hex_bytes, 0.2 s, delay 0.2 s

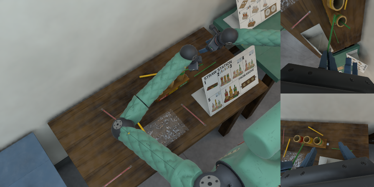R 371 1532 1158, -45 84 31, 57 1 82, 72. L 314 1535 1029, 35 90 25, 0 -27 96, 4. Base. Camera 1876, 0 87 48, 100 0 0

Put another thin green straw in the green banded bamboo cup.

7FD8047FF80080080058084C98F7847A868B5FBFEE800800800
